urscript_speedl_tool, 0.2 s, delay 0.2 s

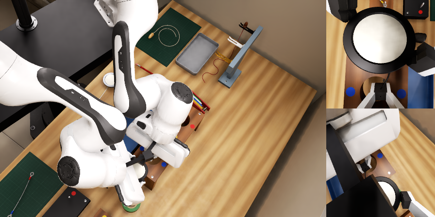R 43 1042 298, 60 77 24, 38 0 -93, 64. L 85 1085 359, -23 90 -36, -84 0 55, 0. Camera 1221, 11 89 44, 99 -12 0

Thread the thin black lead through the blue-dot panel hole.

speedl(in_tool([0.000, 0.000, 0.000, 0.00, 0.00, 0.00]), a=5) # right
rq_move(84) # right
speedl(in_tool([0.000, 0.000, 0.000, 0.00, 0.00, 0.00]), a=5) # left
rq_move(255) # left
